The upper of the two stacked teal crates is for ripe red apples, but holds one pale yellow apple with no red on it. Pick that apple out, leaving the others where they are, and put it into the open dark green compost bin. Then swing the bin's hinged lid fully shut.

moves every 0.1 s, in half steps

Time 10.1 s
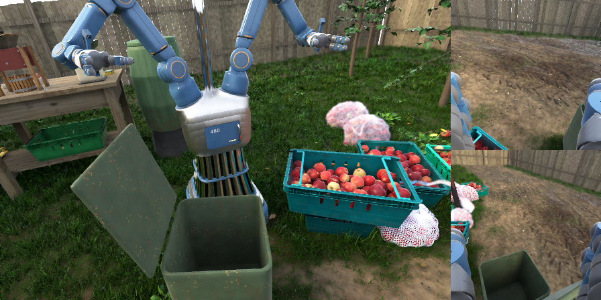C529 R407521443586512450451493413115t500428616i515570617m485570617e399472522 L608533522520507402403485479115t500572616i515429617m485429617e548470574

hold
R500506500 L500506500
R500520500e500518500 L500520500e502518500
R500534500e500536500 L500534500e498536500
R500538500e502542502 L500538500e494542500
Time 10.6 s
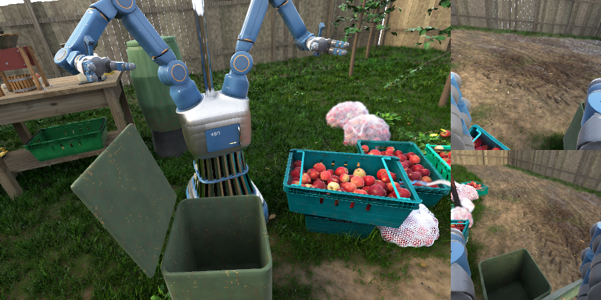C529 R407527443586512450451493413115t500428616i515570617m485570617e398476522 L608538522520507402403485479115t500572616i515429617m485429617e548474574

R500528500e502532502 L500528500e496532500
Re502516502 L500514502e498516500
hold
hold
hold
hold
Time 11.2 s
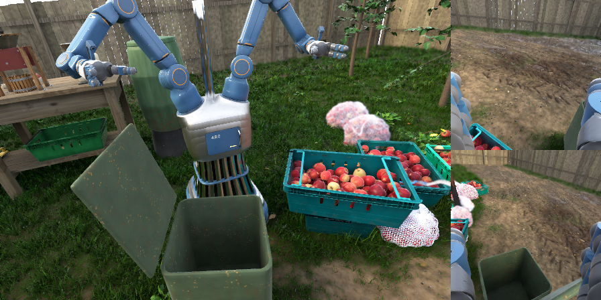C529 R407529443586512450451492413115t500428616i515570617m485570617e399480522 L608541522520507402403485479115t500572616i515429617m485429617e548478574

L500520496506498502500t500499500i500502500m500502500
L502542492514496502500t500492500i500508500m500508500
L504568486522496502500t500488500i500512500m500512500
L504590482530494504500t500488500i500511500m500511500
R500500500 L504602480534492506500t500489499i500511499m500511499
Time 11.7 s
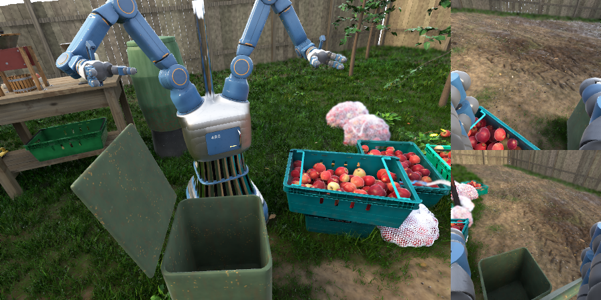C529 R407529443586512450451493413115t500428616i515570617m485570617e399480522 L609555519523522405404487474100t500562616i515440618m485440618e552480573

L504604480534492506500t500489500i500511500m500511500
L504604480534492506500t500489500i500511500m500511500
L506606480536492504500t500497500i500502500m500502500
L506606480536492504500t500491500i500507500m500507500
L504604478534492506500t500497500i500503500m500503500
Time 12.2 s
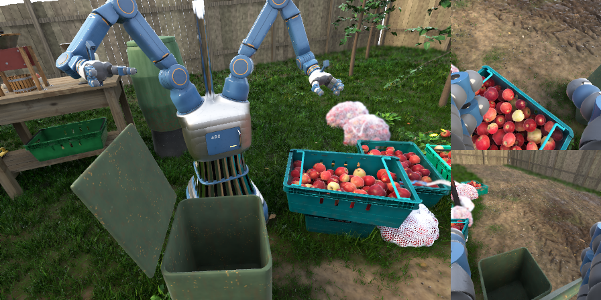C529 R407529443586512450451493413115t500428616i515570617m485570617e399480522 L610584513528552419407493464078t500551616i515450618m485450618e563486568

L506604478534492506500t500495500i500504500m500504500
L506606480536492504500t500488498i500511499m500511499
L504606480536492504500t500498500i500502500m500502500
L504604478536492506500t500502500i500499500m500499500
L504604480534490506500i500496500m500496500
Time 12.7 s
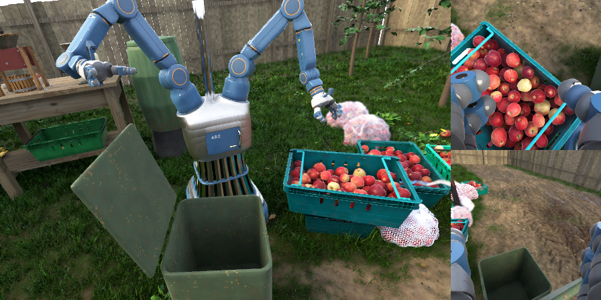C529 R407529443586512450451492413115t500428616i515570617m485570617e399480522 L611613507529577443410502456065t500544616i515456617m485456617e577498554

L504604480534490504500
L506606480534492504500i500499500m500499500
L508606480530494504500e501576378
L510606482526494502500e489586376
L512604482522494502500e481594386
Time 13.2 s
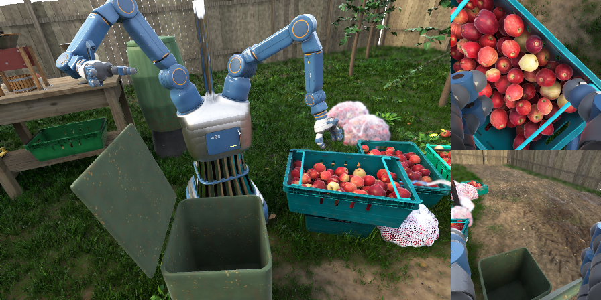C529 R407529443586512450451493413115t500428616i515570617m485570617e399480522 L613643502529591469413511453071t500547616i515454617m485454617e580518524

L514604482518494502500e481602406
R500500502 L514604484514496500500e481606424
L514600488508496500500e488604448
L514592490504498500500e498594474
L510570492
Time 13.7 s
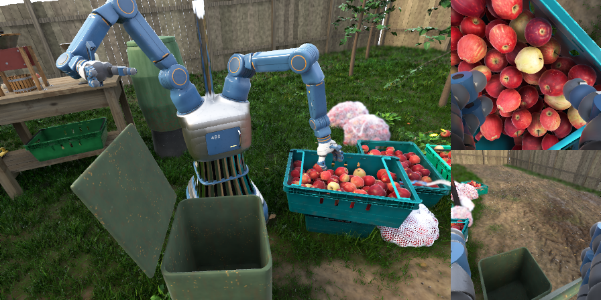C529 R407530443586512450451493413115t500428616i515570617m485570617e399480522 L617670498528594481414516451071t500548616i515454617m485454617e577546508

L508546496
L504522498
hold
hold
L500498500
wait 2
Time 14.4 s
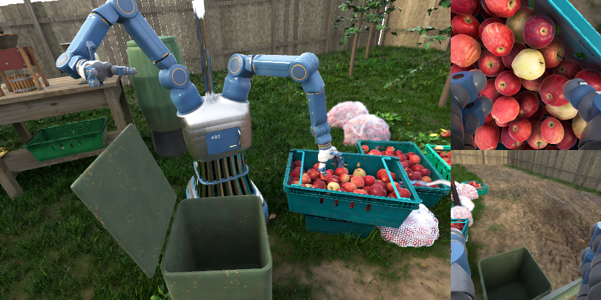C529 R407529443586512450451493413115t500428616i515570617m485570617e399480522 L618677497528594481414516451071t500548616i515454617m485454617e578552507

L504518500
L508540498
L512560498502498500500
L512566496
L510558496
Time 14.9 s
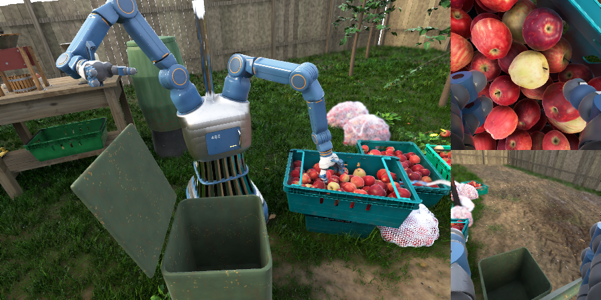C529 R407529443586512450451493413115t500428616i515570617m485570617e399480522 L620688496529594482414516451071t500548616i515454617m485454617e579564509

L508546496
L508538496
L506536498t500497500i500503500m500503500
L506534496t500495500i500505500m500505500
L506530498
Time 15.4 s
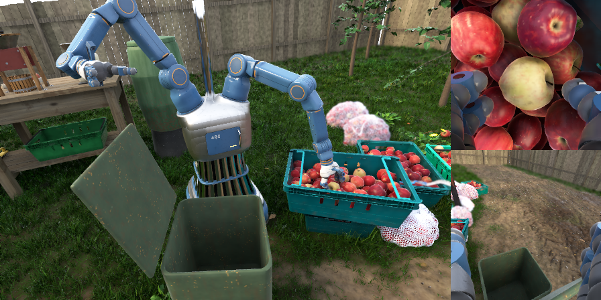C529 R407529443586512450451493413115t500428616i515570617m485570617e399480522 L622700495529594482415516451068t500546616i515455617m485455617e579576513

L504518498t500495500i500505500m500505500
Lt500495500i500505500m500505500
L500500500t500495500i500505500m500505500
Lt500495500i500505500m500505500
Lt500500499i500505500m500505500
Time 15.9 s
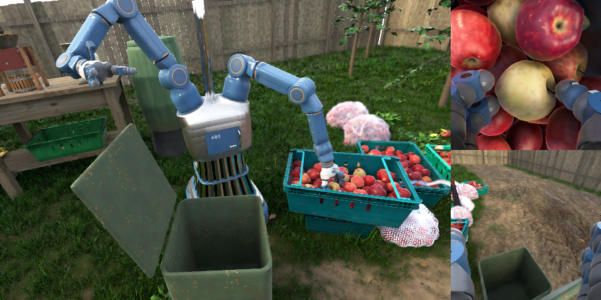C529 R407529443586512450451493413115t500428616i515570617m485570617e399480522 L622702495529594482414516451056t500540616i515462618m485462618e579579515

Lt500501500i500505500m500505500
L500500500i500505500m500501500
Li500505500
Lt500498500i500501500m500502500
Lt500494499i500503499m500505499
Lt500490498i500506498m500508498
L498496500t500490498i500508498m500508498
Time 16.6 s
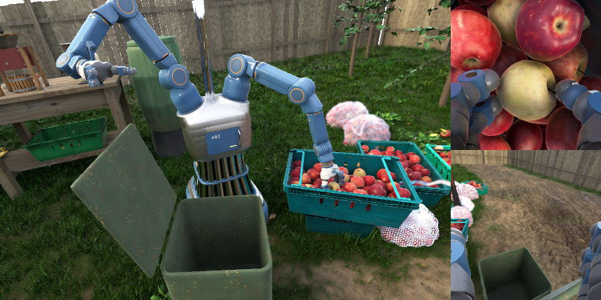C529 R407529443586512450451493413115t500428616i515570617m485570617e399480522 L622702495529594482415517451052t500540616i515466618m485465618e579579514

L498490502t500490498i500509498m500509498
L496476502
L496464502e504462488
L494452504e504448486
L492446504
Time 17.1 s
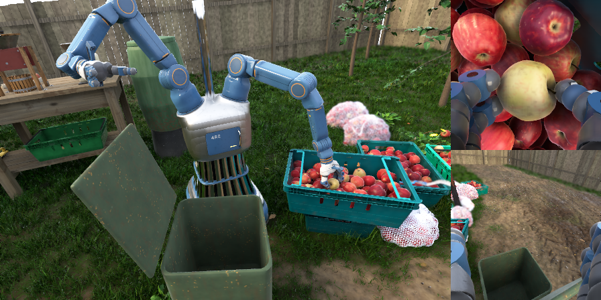C529 R407529443586512450451493413115t500428616i515570617m485570617e399480522 L621695496529594482415517451050t500539616i515467618m485466618e579571511

L496438502
L498430502
L500428502
L500432500
L500448498
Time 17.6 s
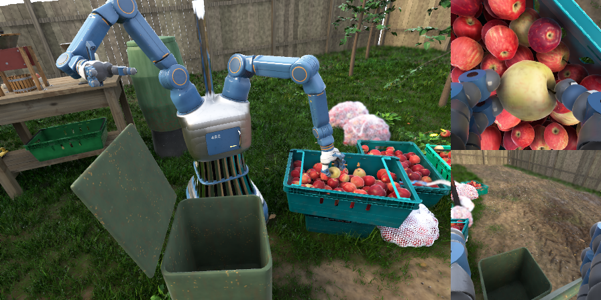C529 R407529443586512450451493413115t500428616i515570617m485570617e399480522 L620677496529594482415517451050t500539616i515467618m485466618e579553508

L500466500
L500484500
L500494502
hold
hold
